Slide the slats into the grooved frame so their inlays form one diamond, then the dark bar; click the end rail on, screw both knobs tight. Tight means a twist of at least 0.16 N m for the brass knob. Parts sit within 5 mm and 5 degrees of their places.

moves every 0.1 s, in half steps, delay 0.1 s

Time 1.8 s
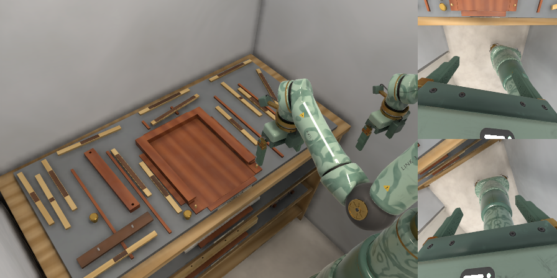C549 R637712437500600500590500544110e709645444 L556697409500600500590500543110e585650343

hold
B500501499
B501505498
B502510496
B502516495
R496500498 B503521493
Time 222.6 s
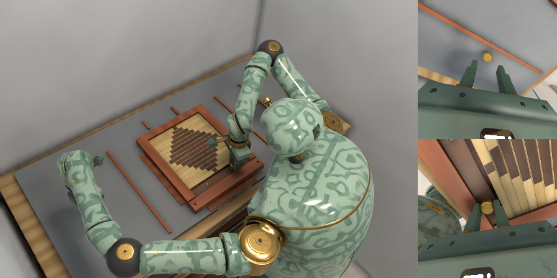C549 R536766451501600501460500592027e562689514 L421759401500600500580500441040e462713342

R496488485497462503500
R495486484497462503500
R495486484497462503500
R496486483498462504500
R493488482498462504500
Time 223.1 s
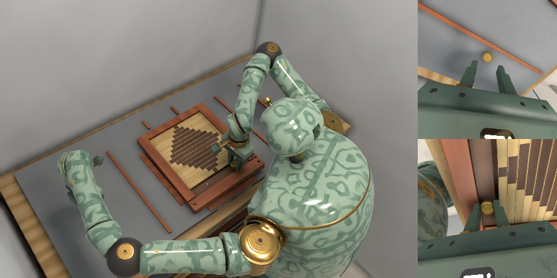C549 R536764450501600501431500572027e561692515 L421759401500600500580500441040e462713342

R493488482497462503500
R493488482497462503500
R493488482498462504500e493518504
R493488482497462505500e494518502
R490488485497464505500
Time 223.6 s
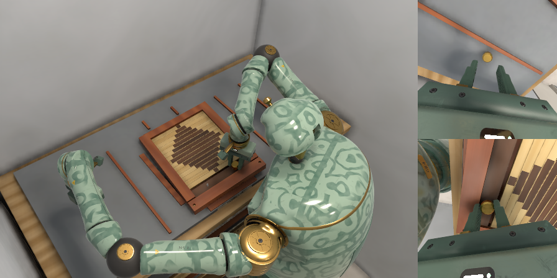C549 R536763448502600501409501541027e559695515 L421758400500600500580500441040e462713342

R489488486497464505500
R489488486497462505500
R490488485497464505500
R490488485498472507500
R489490486498482507500
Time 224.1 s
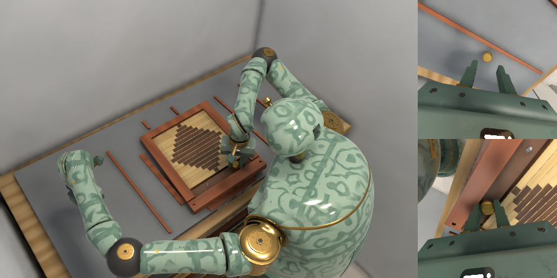C549 R536761447503600501400503509027e558698515 L421758401500600500580500441040e462713342

R489492486497490505500
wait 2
R488494489
hold
R486494493
R485494494
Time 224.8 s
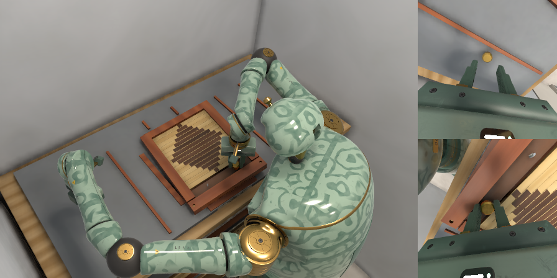C549 R536761447503600501400503502027e558698515 L421758401500600500580500441040e462713342

R482494500
R480494504
R479494506
R481494505
R481494505
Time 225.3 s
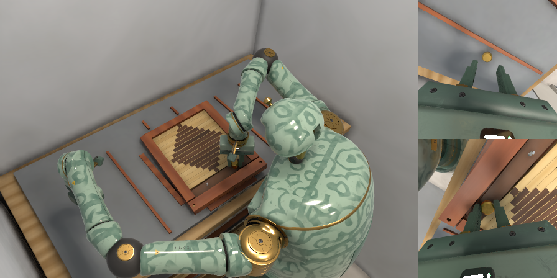C549 R536761449503600500400503502027e559699516 L421758400500600500580500441040e462713342

R483494504
R483494501
hold
hold
R484494500
R483494504
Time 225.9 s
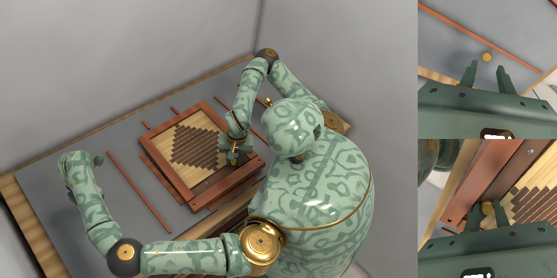C549 R535761450503600500400503502027e560700517 L421758400500600500580500441040e462713342

R482492507
R484492505
R484492505
R482492507
R482492507
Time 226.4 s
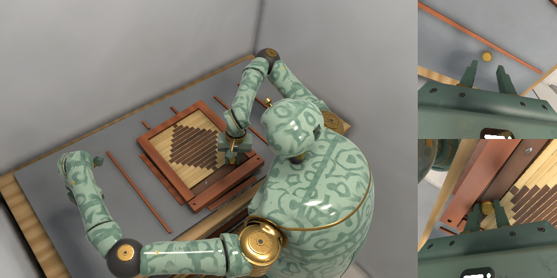C549 R534761451503600499400503502027e561701518 L421758400500600500580500441040e462713342

R484494505
R487500506
R489506506
R492510506
R494510505
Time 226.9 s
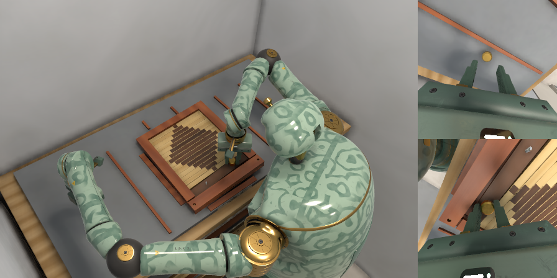C549 R534762452502600499400502502027e562702519 L421758400500600500580500441040e462713342

R495510504
R495508504
R497508503
R497506503
R500506503
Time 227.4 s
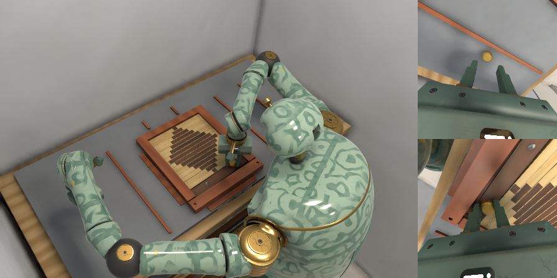C549 R534767453501600499400501502027e563705520 L421758400500600500580500441040e462713342

R500508503
R503512503
R503514503
R501512502
hold
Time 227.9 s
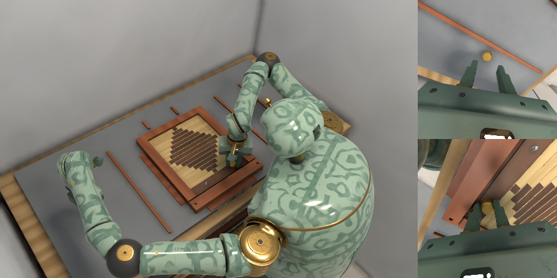C549 R535768453500600499400500502027e563706520 L421759400500600500580500441040e462713342

hold
R500506503
R498502501
R497500503
R495498504
R494496505
R494498505
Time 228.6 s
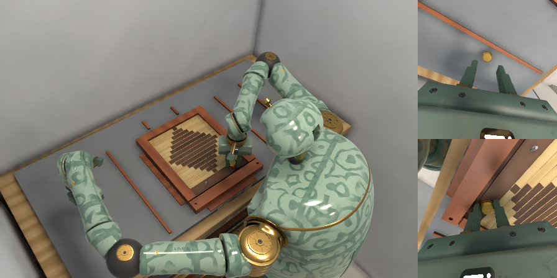C549 R534768453501600499400501502027e563706520 L421759400500600500580500441040e462713342

hold
hold
R495500504
R495502504
R497504503
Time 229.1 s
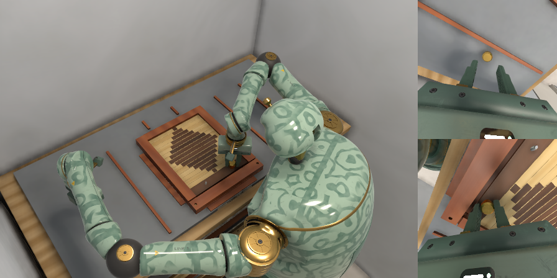C549 R534768454501600499400501502027e563706520 L421758400500600500580500441040e462713342

R497508503
R497510503
R497512503
hold
hold
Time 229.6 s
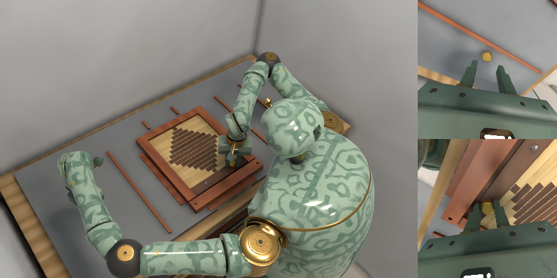C549 R534768454500600499400500502027e563706520 L421758400500600500580500441040e462713342

R497506503
R496502501
R496496501
R493492501
R491492502
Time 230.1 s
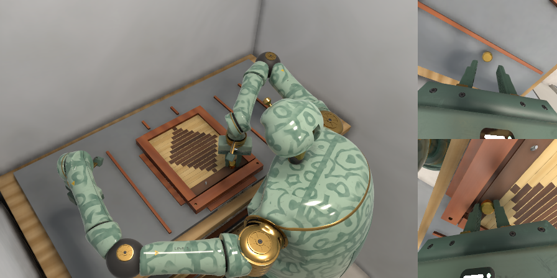C549 R534768454501600499400501502027e563706520 L421759400500600500580500441040e462713342

R490494503
R487492506
R484492505
hold
R485494504
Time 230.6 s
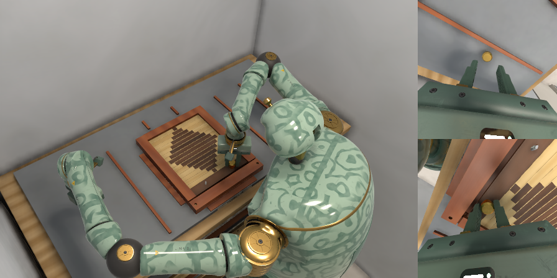C549 R534768454502600498400502502027e563706520 L421758400500600500580500441040e462713342

R487496503
R488500504
R488504504
R490506503e500514503
R490510503
R490512503
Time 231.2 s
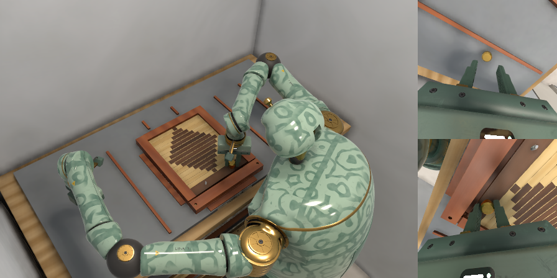C549 R534768454502600499400502502027e563707520 L421758400500600500580500441040e462713342

hold
R490512503
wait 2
R494510502
R497508503
R501504502
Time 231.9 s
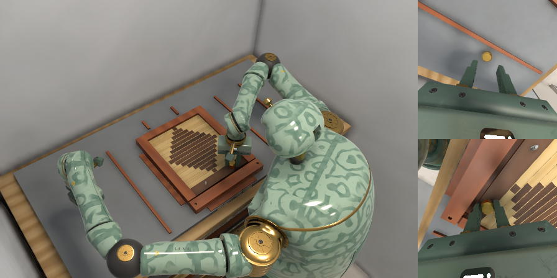C549 R534768454502600499400502502027e563707520 L421758400500600500580500441040e462713342

R503502500500500503510
R504504502501494502508
R506504501501486502500
R504500499501462502500
R502500499500438500500
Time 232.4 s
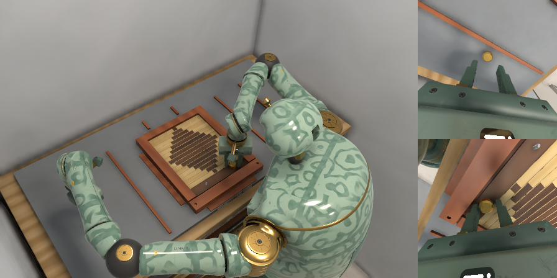C549 R534769454500600500400500499035e563708521 L421759400500600500580500441040e462713342

R500500500500424500500
R500500500500422500500
R502500499500424500500
R502500499500430500484
R500500500500460500500
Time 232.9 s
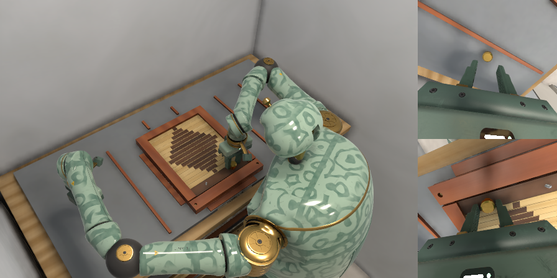C549 R535769454500600500418500443035e563714521 L421759400500600500580500441040e462713342

R500500500500500500500
R500498500501552502500e503488503
R502498499500592500500
R502500499498610501500
R502498499498612501500
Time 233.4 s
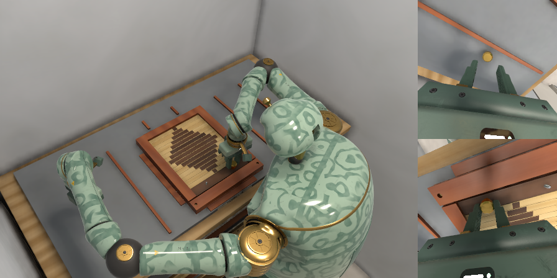C549 R535769454500600500418500443027e563712521 L421759400500600500580500441040e462713342

R500498500500610500500
R499498498500610500500
R499498498498612501500e503468495
R500498497498612501500
R499498498498612501500
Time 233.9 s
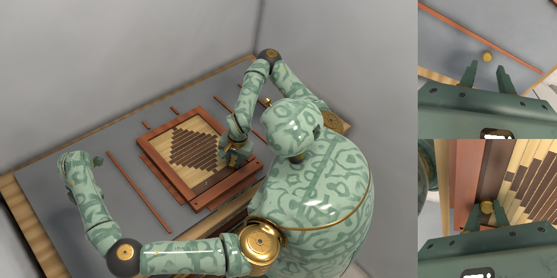C549 R535769454500600501409500541027e564702520 L421759400500600500580500441040e462713342

R497498497498612501500
R497498497498612501500
R496498498498614501500
R497498500500614500500
R500498500500614500500e501468486
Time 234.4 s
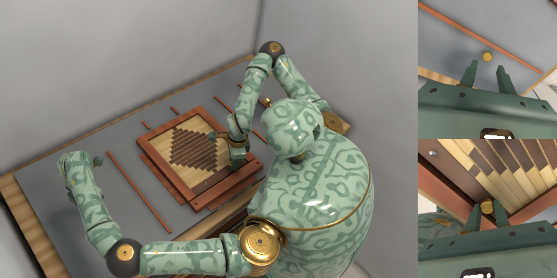C549 R535769454500600500498500600027e564691517 L421759400500600500580500441040e462713342

R500500500500614500500
R501500502500608500500
R500498500500570500500
hold
hold
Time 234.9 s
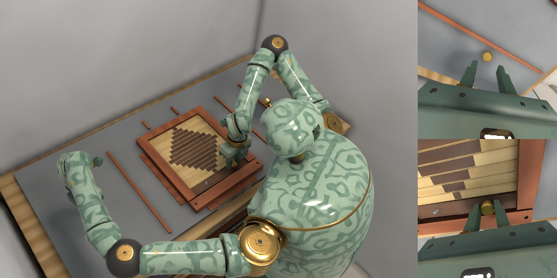C549 R535769454500600500577500564027e564683513 L421759400500600500580500441040e462713342

R500498500
L500500500
R500498503 L500510500
R497498505 L503522500
R495498507 L503538500502500499500
R494498508 L503548500
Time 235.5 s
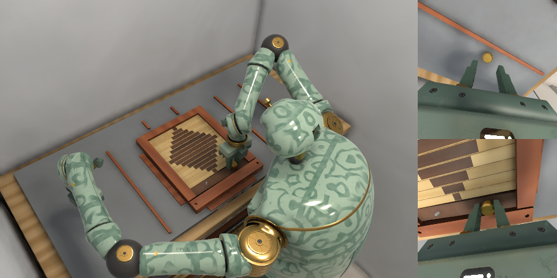C549 R535769454500600500578500563027e565683513 L421760400500600500580500441040e462714341

L500550500
R498498504500502500510 L500544500
R500498503500502500508 L501534502
R500496500 L501526502500502500478
R502486499 L502514499
